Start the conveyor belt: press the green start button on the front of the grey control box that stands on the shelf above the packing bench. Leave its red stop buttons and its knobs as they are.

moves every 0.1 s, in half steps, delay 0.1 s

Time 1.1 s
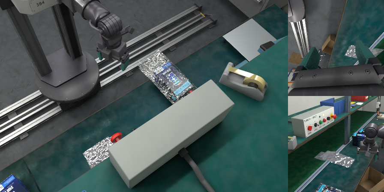C562 R482735413502600492587495451094e464687434

hold
R500496500
R500486500e500486500
R500472500e500472500
R500458500e500462500
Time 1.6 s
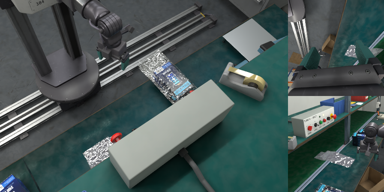C562 R482732413502600492587495451094e464684434

R500444500e500454502
R500438500e500454502
R500442500e500454500
R500442500e500454500
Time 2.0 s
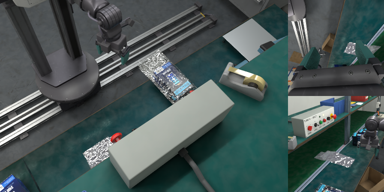C562 R482722413502600492587494451094e463674434

R500442500e500454500
R500442500e500454500
R500440500e500454500
R500440500e500454500
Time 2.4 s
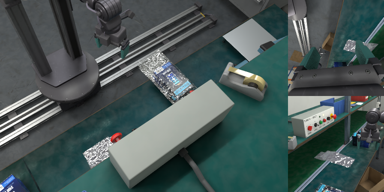C562 R482712413502600492587494451094e463664434

R500440500e500454500
R500446500e500454500
R500458500e500458498
R500476500e500476498
